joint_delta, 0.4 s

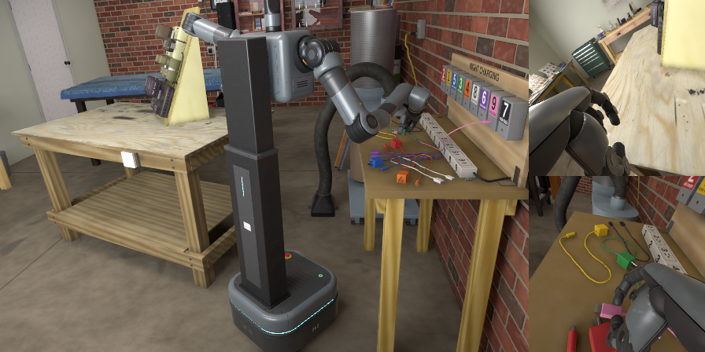R joints -4 35 1 111 59 -73 0, 489 -290 915, -18 34 -92, 95 30 -7, 5, tips 17 30 107, 25 59 109, 6 45 63, -13 42 57. L joints 70 135 -99 130 -107 99 -23, 183 523 1061, -5 17 -98, 81 -56 -14, 14, tips 17 -25 108, 26 -67 109, 6 -44 75, -13 -40 66. Torso joints 755. Base. Camera -971 -1144 1438, 58 72 -39, 76 -65 -8

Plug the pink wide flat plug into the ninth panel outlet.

R459517541564525470515495t502512495i499489493m500500500r500500500 L500500500500500500500499t500500500i500500500m500499500r500500500 B500500500
